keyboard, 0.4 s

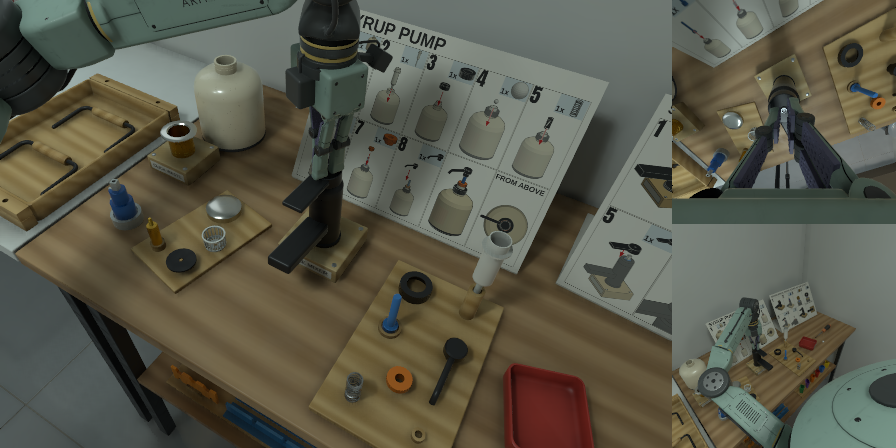R 5 405 493, 0 100 0, 55 0 -83, 8. Camera 589, 4 73 68, 100 -5 0

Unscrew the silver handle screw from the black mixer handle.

> d5 r1 s2 q49 x8
